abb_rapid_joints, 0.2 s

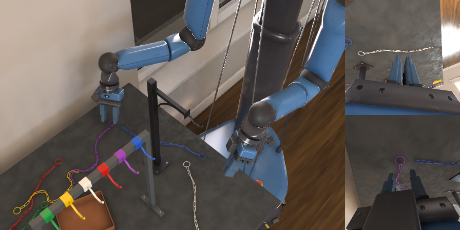R joints 35 0 98 17 -85 130, 452 -394 49, 35 11 -93, -28 96 1, 35. L joints -15 -4 118 1 -85 -41, 488 98 143, 46 -15 -88, 76 57 30, 10. Torso joints 787. Camera 1140 275 1292, -52 -30 -80, -50 87 0
T_ROB_R: MoveAbsJ [34.8,0.1,98.0,17.1,-84.8,129.8], vmax, fine, tool0;
T_ROB_R: g_MoveTo 35.4;
T_ROB_L: MoveAbsJ [-15.5,-4.2,117.7,1.2,-84.7,-41.1], vmax, fine, tool0;
T_ROB_L: g_MoveTo 10.2;
Set_torso [786.7];

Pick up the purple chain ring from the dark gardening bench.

T_ROB_R: MoveAbsJ [33.8,1.2,96.7,14.2,-86.4,129.2], vmax, fine, tool0;
T_ROB_L: MoveAbsJ [-15.5,-4.0,117.7,1.1,-85.3,-24.6], vmax, fine, tool0;
